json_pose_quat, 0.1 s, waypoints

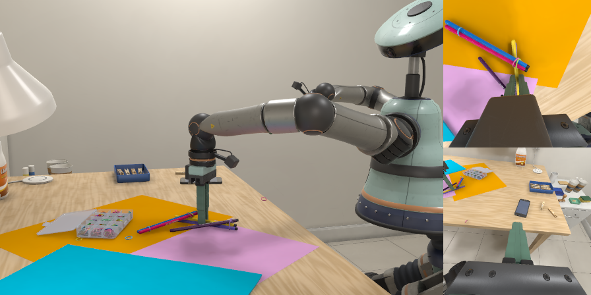R 489 -46 172, 59 60 -54, 71 -70 -1, 0. L 429 485 21, 0 -1 -100, 12 -99 1, 7. Camera -229 1531 417, 49 -85 -17, -87 -50 0
{"right": {"position": [0.489, -0.046, 0.172], "rotation": [0.187, -0.811, -0.338, -0.440], "gripper": 0.000}, "left": {"position": [0.429, 0.485, 0.021], "rotation": [0.004, 0.998, 0.062, 0.000], "gripper": 0.007}}

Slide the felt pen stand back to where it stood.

{"right": {"position": [0.489, -0.045, 0.172]}, "left": {"position": [0.429, 0.481, 0.023], "rotation": [0.004, 0.999, 0.036, 0.000], "gripper": 0.004}}
